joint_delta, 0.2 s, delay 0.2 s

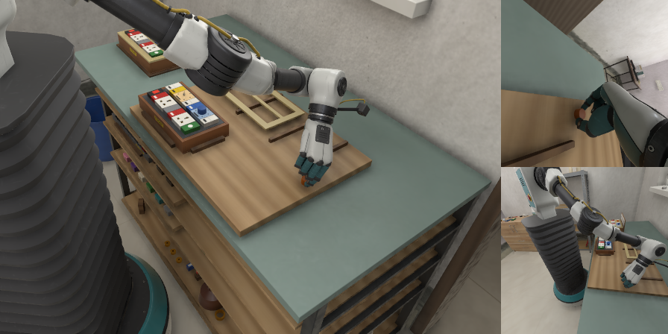R joints -8 57 51 52 -101 132, 74 -666 41, -5 29 -96, -99 -15 1, 8, tips 15 30 124, 15 63 125, 6 44 72, -10 40 63, -21 39 57. Torso joints 438. Base. Camera -679 -559 743, 74 3 -67, 7 -100 4

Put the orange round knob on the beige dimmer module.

R366599633655509575492t501514496i502487496m500500495r500500496l500500498 B500500500
